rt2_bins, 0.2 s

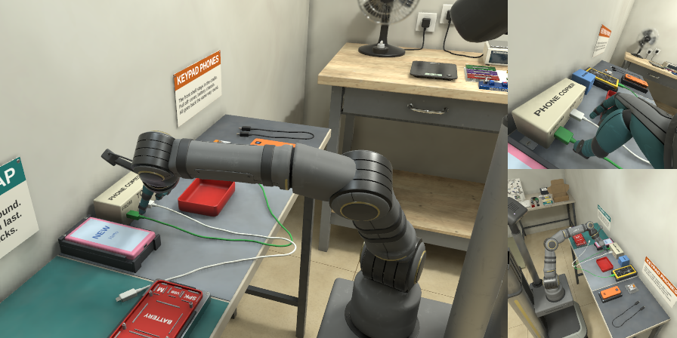R 518 98 906, 45 0 -90, -3 -100 -2, 29, tips 13 11 104, 13 68 106, 5 37 62. Base. Camera 68 742 1377, 31 -83 -46, -94 -35 0

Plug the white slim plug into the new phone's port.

0 114 160 129 127 134 168 162 128 128 128 128 128 128 128 128 128 128 128 128
